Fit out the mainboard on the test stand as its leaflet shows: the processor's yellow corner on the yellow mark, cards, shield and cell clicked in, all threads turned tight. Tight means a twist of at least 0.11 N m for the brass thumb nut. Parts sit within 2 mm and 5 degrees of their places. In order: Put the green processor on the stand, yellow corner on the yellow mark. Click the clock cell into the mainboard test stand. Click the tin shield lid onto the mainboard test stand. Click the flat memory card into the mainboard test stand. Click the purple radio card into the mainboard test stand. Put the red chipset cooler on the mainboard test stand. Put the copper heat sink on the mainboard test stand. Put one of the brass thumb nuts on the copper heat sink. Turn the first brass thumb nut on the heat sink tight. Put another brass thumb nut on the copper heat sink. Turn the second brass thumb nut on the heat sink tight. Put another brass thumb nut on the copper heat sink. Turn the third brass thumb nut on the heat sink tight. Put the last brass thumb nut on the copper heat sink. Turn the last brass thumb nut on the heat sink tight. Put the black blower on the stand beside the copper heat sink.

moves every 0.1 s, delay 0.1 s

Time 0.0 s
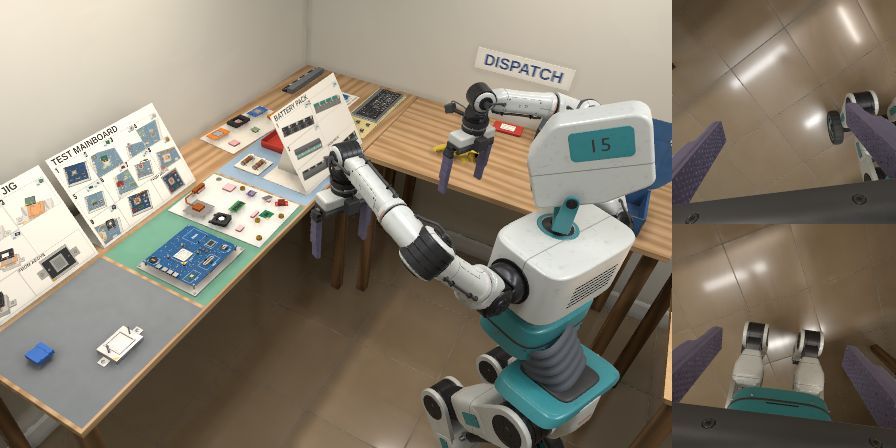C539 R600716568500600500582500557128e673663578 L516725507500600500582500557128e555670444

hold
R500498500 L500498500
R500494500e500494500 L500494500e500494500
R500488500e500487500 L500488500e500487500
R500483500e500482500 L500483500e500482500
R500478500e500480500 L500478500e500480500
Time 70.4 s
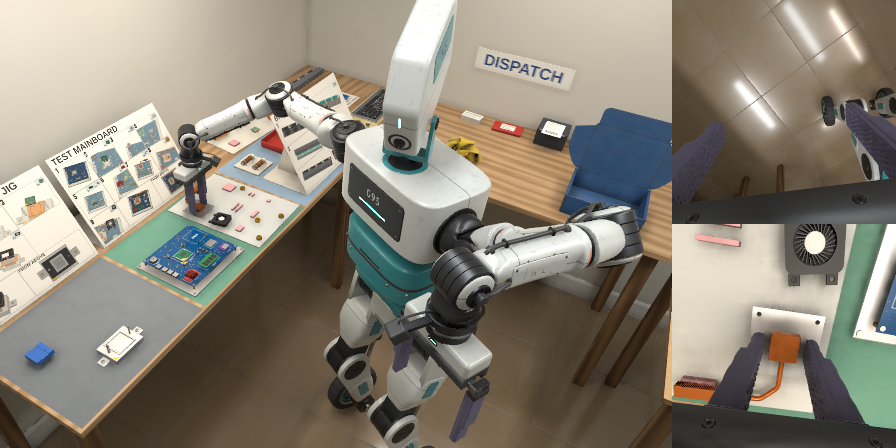C539 R401778603500600500456500410043e470683618 L548681372500600500445500584128e613625409

R501500500500500500460
R501500500500500500460
R500500500500500500460
hold
hold
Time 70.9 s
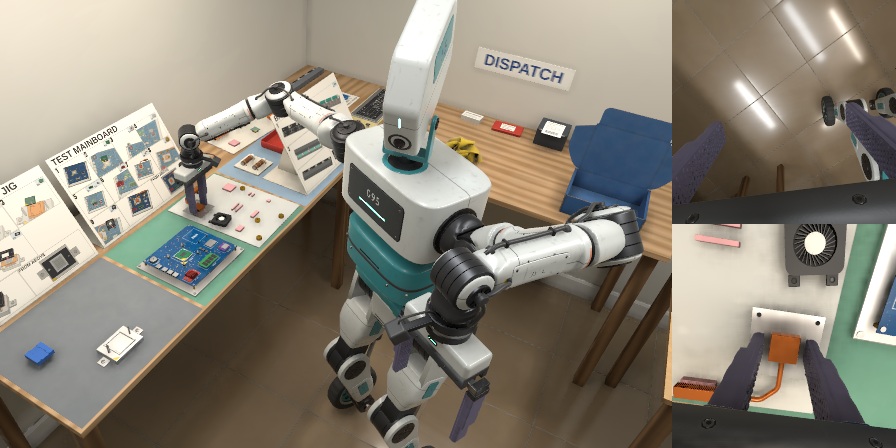C539 R401778603500600500456500410030e470683618 L548681372500600500445500584128e613625409

R500500500500500500470
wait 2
R500491500
R500482498
R501476488
R502475475
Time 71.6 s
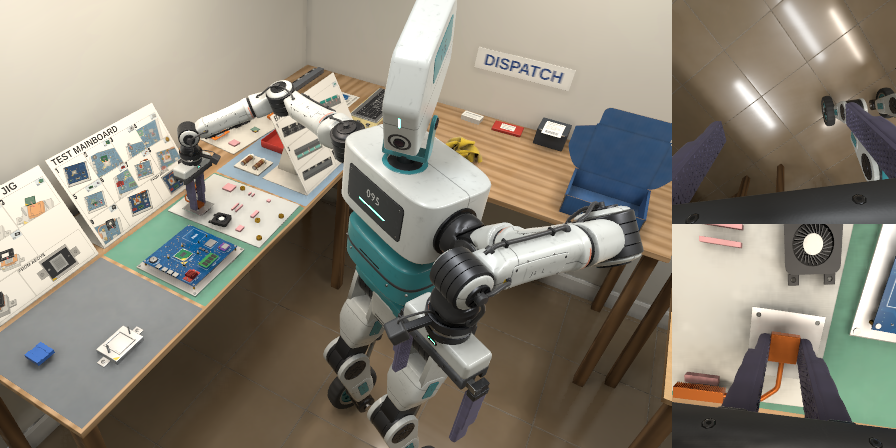C539 R401773602500600500455500410029e471682619 L548681372500600500445500584128e613625409

R502484463500501499500
R502495455
R503500452e485500487
R504500451e484499486
R503500451499501501500e484500483
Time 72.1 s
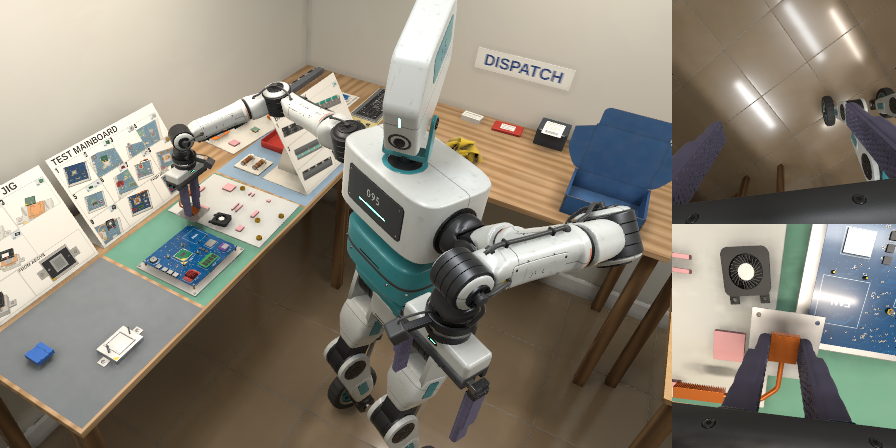C539 R402767580500600500455500411029e465682613 L548681372500600500445500584128e613625409

R503500452
R504500452500501500500
R504500452
R503501453
R503503458499501500500
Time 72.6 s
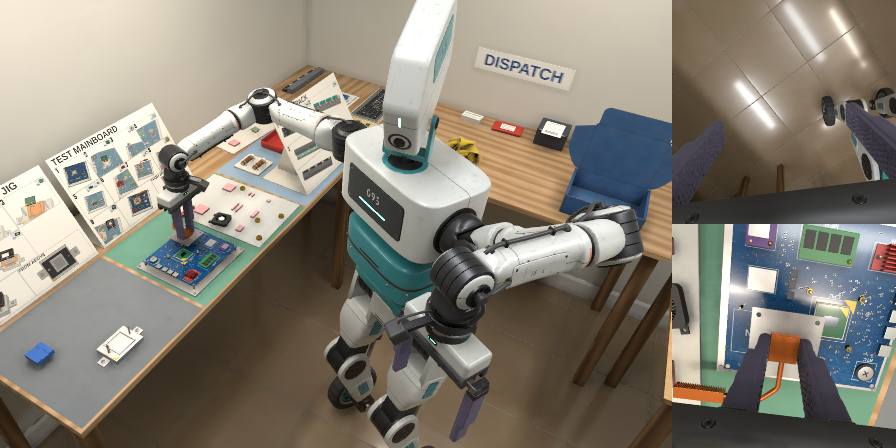C539 R402767553500600500453500412029e455683601 L548681372500600500445500584128e613625409

R502507475
R500509492
R500506500
hold
hold
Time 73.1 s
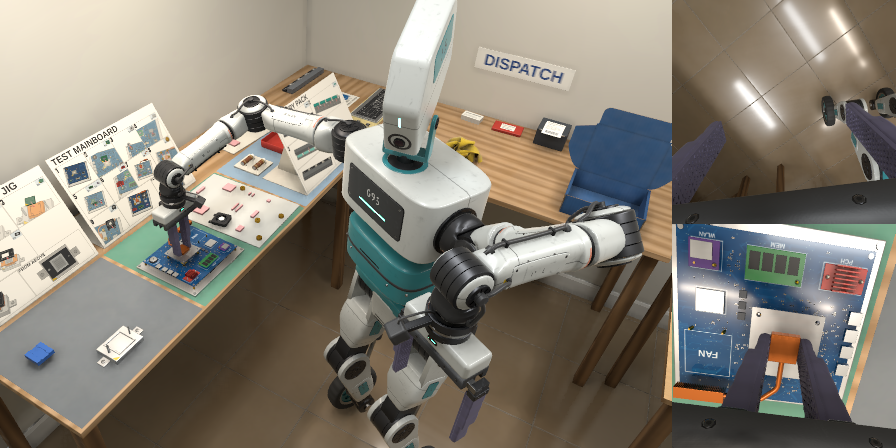C539 R403771544500600499452499412029e453685597 L548681372500600500445500584128e613625409

R500500500501500500500
hold
hold
R499500500
R499502501
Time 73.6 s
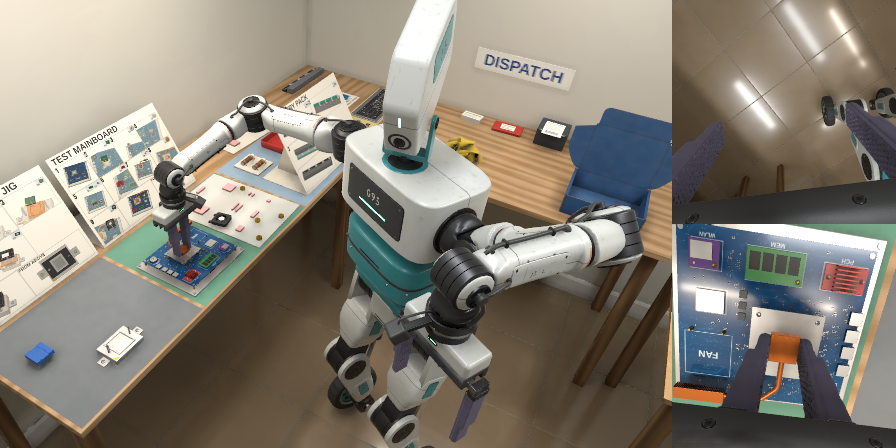C539 R403771544500600500452500412029e452685597 L548681372500600500445500584128e613625409

R500504501
R500504500
R500503500
R500503500
R500504500
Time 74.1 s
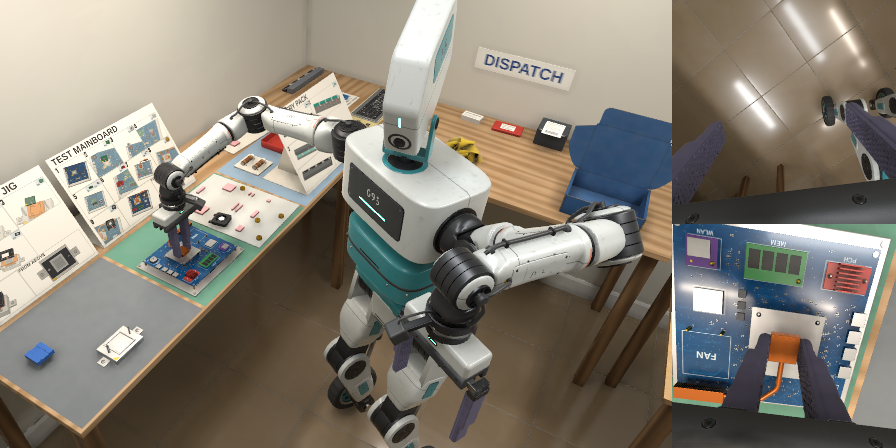C539 R402773544500600500452500412029e452685597 L548681372500600500445500584128e613625409

R500504500
hold
R500502500
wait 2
R500502500500500500510
R500502500500500500507
hold
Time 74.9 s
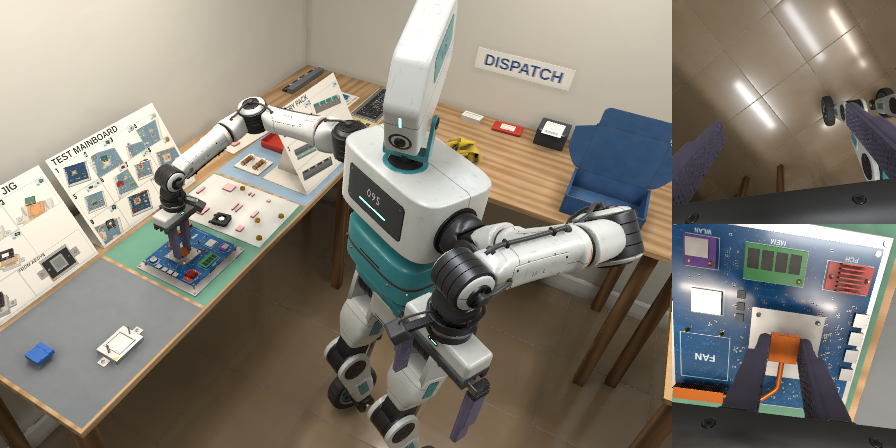C539 R402774544500600500452500412029e452686596 L549681372500600500445500584128e613625409

hold
hold
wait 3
R500495500
R501488503500499500494
R504483514500492500500
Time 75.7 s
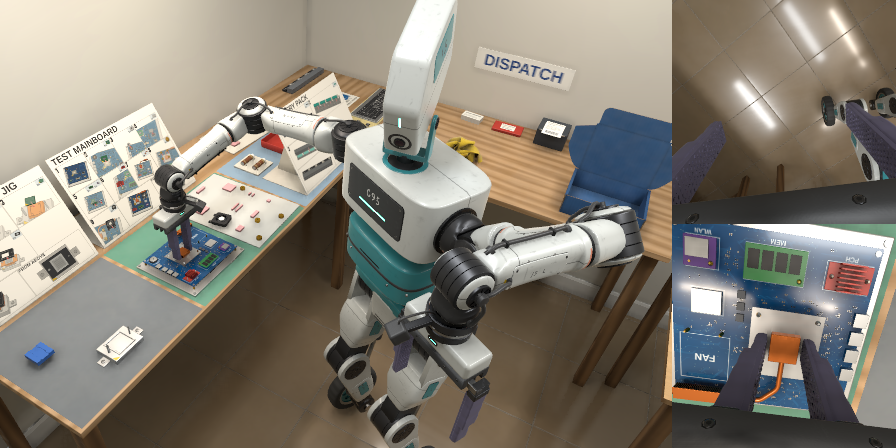C539 R402772544500600500453500412036e452685597 L548681372500600500445500584128e613625409

R508482527500485500500
R511488539500479500500
R513496547500475499500
R514500550500474499500
R515501550500474499500
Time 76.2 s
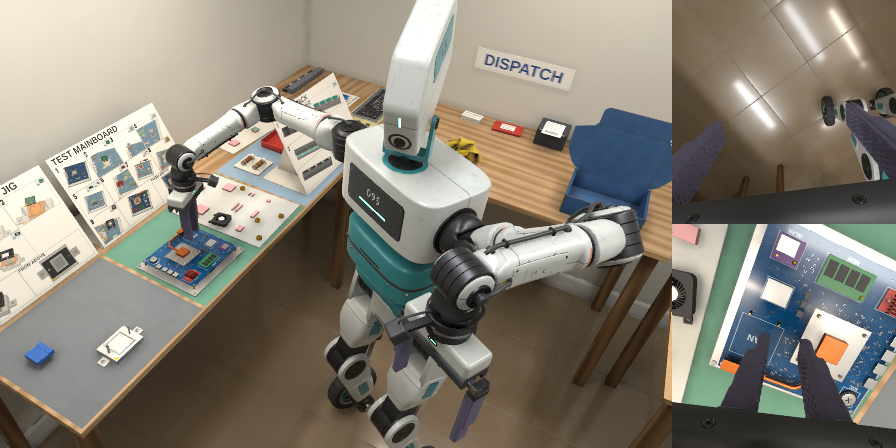C539 R409766563499600500487500401030e465682614 L548681372500600500445500584128e613625409

R515500550500474499500
R514500549500473500500
R514500549500473500500
R515500550500473499500e531499520 Le499500500
R514500549500473500500e531501518
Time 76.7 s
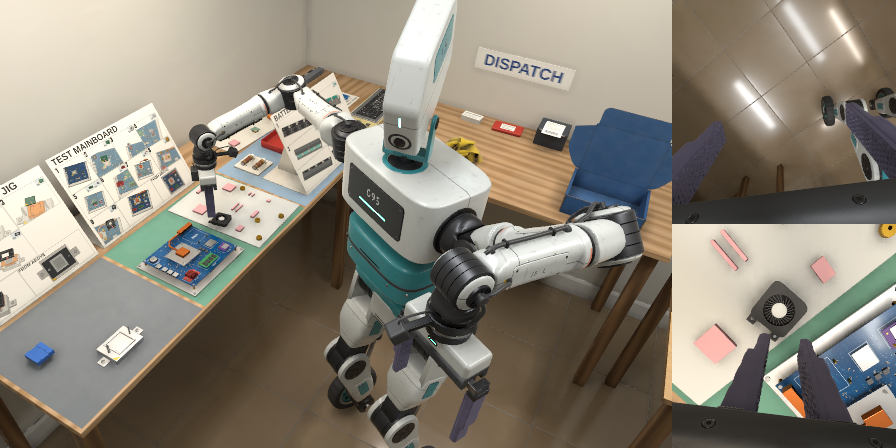C539 R417767587500600500532500405030e480680625 L548681372500600500445500584128e613625409

R514500549500473500500
R514500550501473500500
R514500550501473500500
R514500550500474500500
R514501548500474500500e521501507
